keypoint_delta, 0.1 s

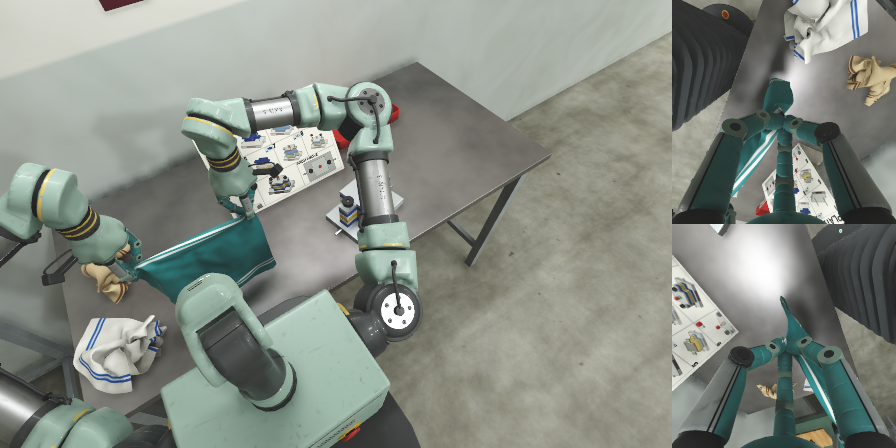R -232 612 471, 0 100 0, -45 0 -89, 1, tips 0 -6 147, 7 6 146, -8 6 146. L -450 612 330, 0 100 0, -100 0 -5, 0, tips 0 5 146, 9 -3 143, -6 -2 145. Base. Camera 913, -4 82 57, 100 5 0

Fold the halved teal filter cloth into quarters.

R521481468521500538482500460t500533475i465477464m536478464 L521481468462500497539500501t500471478i468516472m534518466 B500500500
